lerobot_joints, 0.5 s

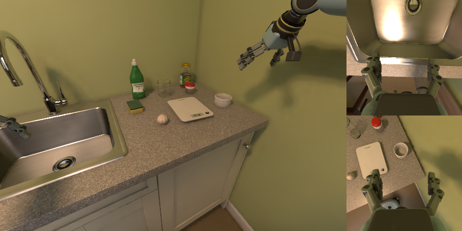R joints 6 76 104 57 -71 38, 493 -576 1156, 52 -22 -82, -38 -93 0, 104. L joints 50 0 57 0 -107 0, 614 241 1013, 0 0 -100, 0 -100 0, 104. Torso joints 580. Camera 150 -42 1281, 75 -40 -53, -47 -88 0
{"right_j1.pos": 6.2, "right_j2.pos": 75.6, "right_j3.pos": 104.3, "right_j4.pos": 56.6, "right_j5.pos": -71.4, "right_j6.pos": 38.0, "right_grip.pos": 100, "left_j1.pos": 49.7, "left_j2.pos": 0.0, "left_j3.pos": 57.1, "left_j4.pos": 0.0, "left_j5.pos": -106.5, "left_j6.pos": 0.0, "left_grip.pos": 100, "t1.pos": 580.5}

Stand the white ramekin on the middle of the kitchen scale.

{"right_j1.pos": 5.5, "right_j2.pos": 77.6, "right_j3.pos": 104.8, "right_j4.pos": 57.9, "right_j5.pos": -70.2, "right_j6.pos": 39.1, "right_grip.pos": 100, "left_j1.pos": 49.7, "left_j2.pos": 0.1, "left_j3.pos": 58.6, "left_j4.pos": 0.0, "left_j5.pos": -107.5, "left_j6.pos": -0.1, "left_grip.pos": 100, "t1.pos": 529.5}
